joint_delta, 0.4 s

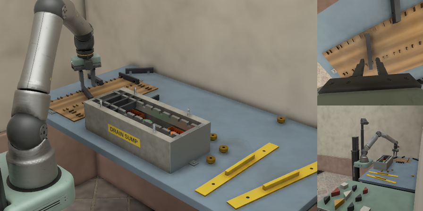R joints -32 33 6 89 -4 59 149, 496 330 60, 0 0 -100, 94 -34 0, 34. Torso joints 397. Base. Camera -529 -1147 777, 63 65 -42, 71 -70 -2

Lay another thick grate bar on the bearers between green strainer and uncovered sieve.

R497503498505498490502500
